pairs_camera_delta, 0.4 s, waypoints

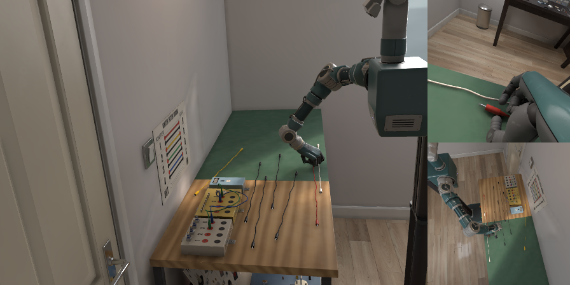R 478 104 2042, 19 76 62, 94 4 -35, 10, tips 18 29 107, 18 64 107, 6 43 74, -10 40 66, -21 39 60. Base. Camera 851, -8 -94 -34

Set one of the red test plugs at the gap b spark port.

position x=+3 y=+15 z=+8 rotation rx=+0.1 ry=-0.2 rz=+0.0 grip=+1 thumb thumb_x=+0 thumb_y=+0 thumb_z=+0 index index_x=+0 index_y=+0 index_z=+0 middle middle_x=+0 middle_y=+0 middle_z=+0 ring ring_x=+0 ring_y=+0 ring_z=+0 little little_x=+0 little_y=+0 little_z=+0
